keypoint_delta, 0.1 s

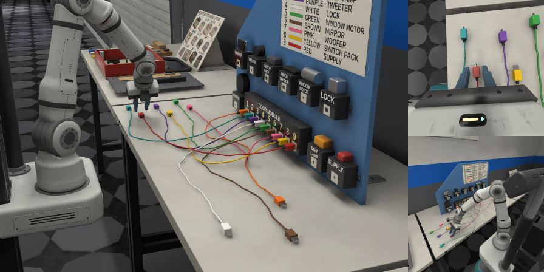R -243 563 1870, -16 85 49, 95 0 32, 30. Base. Camera 604, 0 34 94, 100 1 0

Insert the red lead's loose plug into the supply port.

R501515498500501500499501500 B500500500
